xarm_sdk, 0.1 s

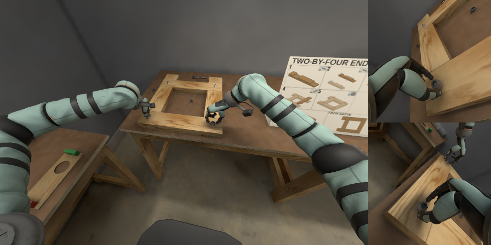R 560 -24 59, 0 0 -100, 1 100 0, 15, tips 13 20 104, 13 59 105, 5 37 63. L 561 289 59, 0 -2 -100, -96 -27 0, 15, tips 13 -21 105, 13 -58 106, 5 -37 62. Base. Camera 170 18 463, 66 15 -74, 19 -98 -3
right.set_servo_cartesian([560.0, -23.7, 59.5, 179.9, 0.0, 179.6])
right.set_gripper_position(160)
right.move_thumb(13.1, 19.9, 104.4)
right.move_index(13.2, 58.6, 105.2)
right.move_middle(5.3, 36.7, 62.5)
left.set_servo_cartesian([560.8, 289.0, 58.6, 179.9, -0.9, -74.5])
left.set_gripper_position(153)
left.move_thumb(12.7, -20.5, 104.7)
left.move_index(12.9, -58.4, 105.6)
left.move_middle(5.4, -36.9, 62.2)
base.move(0.0, 0.0, 0.0)

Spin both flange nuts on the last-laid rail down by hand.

right.set_servo_cartesian([559.8, -23.2, 57.7, 179.9, 0.4, 198.7])
right.set_gripper_position(158)
right.move_thumb(13.2, 19.9, 104.4)
right.move_index(13.1, 59.1, 105.2)
right.move_middle(4.8, 36.8, 62.4)
left.set_servo_cartesian([561.3, 289.0, 56.8, 179.9, -0.4, -55.5])
left.set_gripper_position(158)
left.move_thumb(13.1, -20.2, 104.7)
left.move_index(12.8, -57.4, 105.6)
left.move_middle(5.3, -37.0, 62.4)
